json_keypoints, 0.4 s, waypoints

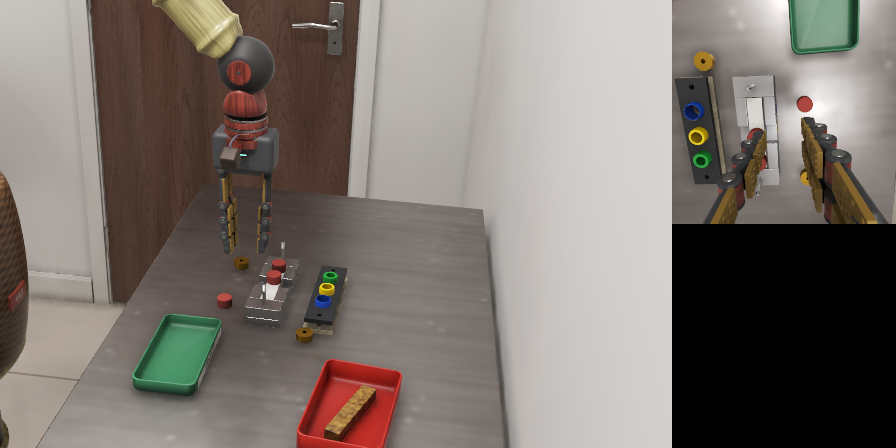R 607 -36 119, 1 0 -100, -100 6 -1, 37. Camera 821 -1220 747, -6 89 -45, 99 9 5
{"arm": {"points": [605.8, -35.1, 238.8, 635.4, -37.3, 119.2, 578.9, -33.9, 118.5]}}

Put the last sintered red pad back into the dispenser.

{"arm": {"points": [576.7, -49.4, 187.8, 605.2, -52.5, 67.9, 548.8, -49.2, 67.7]}}
